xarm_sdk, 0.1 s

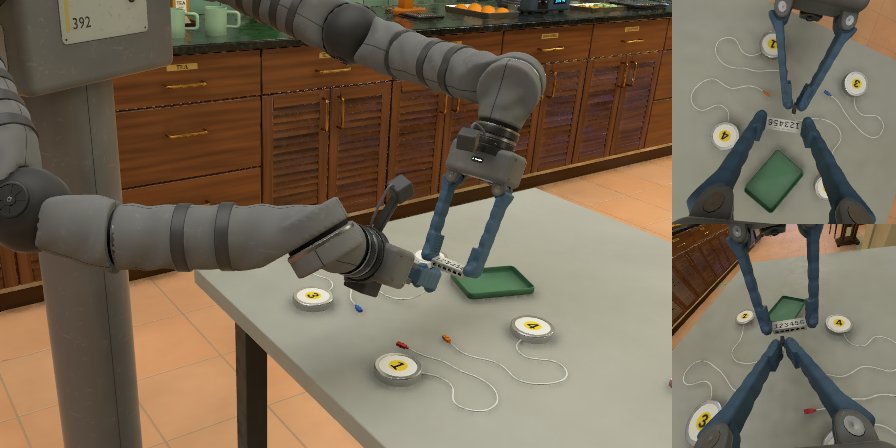R 650 11 70, 20 84 -50, 97 -24 0, 4. L 674 51 89, -10 -40 -91, -97 24 0, 54. Camera 979 -865 534, -44 81 -39, 87 48 3
right.set_servo_cartesian([650.2, 10.8, 70.4, -179.4, -60.0, 75.7])
right.set_gripper_position(31)
left.set_servo_cartesian([673.8, 51.0, 88.8, 179.8, -24.4, -103.9])
left.set_gripper_position(370)

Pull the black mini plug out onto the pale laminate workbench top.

right.set_servo_cartesian([649.8, 7.1, 70.4, -179.4, -60.1, 75.6])
right.set_gripper_position(0)
left.set_servo_cartesian([673.7, 51.1, 88.6, 179.8, -24.3, -103.9])
left.set_gripper_position(303)
